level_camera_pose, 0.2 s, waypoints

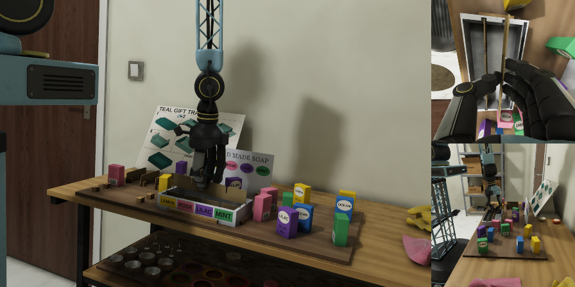R -11 278 1064, 2 99 11, 42 -11 90, 0, tips 0 -12 175, 30 9 177, 0 9 178, -30 8 178. Base. Camera 1155, 1 15 99, 100 -8 0
R497570516502599511542489590000t500500500i500500500m500500500r500500500 B500500500

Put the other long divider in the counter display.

R498570516502599511542489590000t500509496i500495498m500494497r500495497
